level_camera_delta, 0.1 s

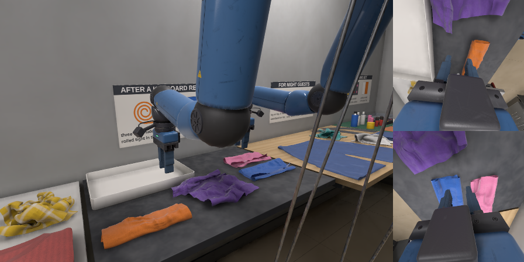R 188 244 891, -5 100 8, -51 -9 85, 36. L -108 245 646, -3 100 4, 51 5 -86, 36. Base. Camera 388, -1 20 98, 100 4 0

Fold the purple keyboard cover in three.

R501504491500499499496 L509504500500500500494 B500500500
